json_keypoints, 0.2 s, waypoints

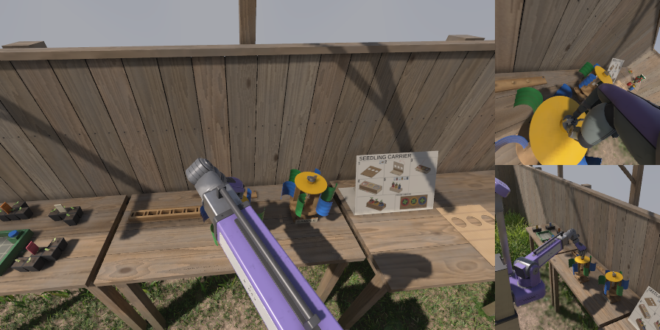R 598 132 258, 0 1 -100, 45 -89 -1, 0, tips 15 32 122, 16 61 122, 7 32 70, -8 29 64, -18 31 57. Base. Camera 41 159 875, 77 -12 -63, -15 -99 0
{"arm": {"points": [598.0, 130.8, 378.5, 593.2, 140.8, 258.6, 602.3, 122.7, 258.4], "thumb": [14.9, 31.6, 122.3], "index": [16.0, 61.4, 122.1], "middle": [7.1, 32.3, 70.2], "ring": [-7.5, 29.5, 63.9], "little": [-18.1, 31.1, 56.7]}, "base": [0.0, 0.0, 0.000]}

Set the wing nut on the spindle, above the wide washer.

{"arm": {"points": [596.6, 131.6, 379.3, 592.4, 141.1, 259.3, 602.1, 121.9, 259.4], "thumb": [14.9, 30.6, 122.3], "index": [16.0, 62.4, 122.1], "middle": [7.1, 32.4, 70.2], "ring": [-8.4, 29.1, 63.8], "little": [-16.7, 31.1, 56.7]}, "base": [0.2, 0.3, 0.000]}
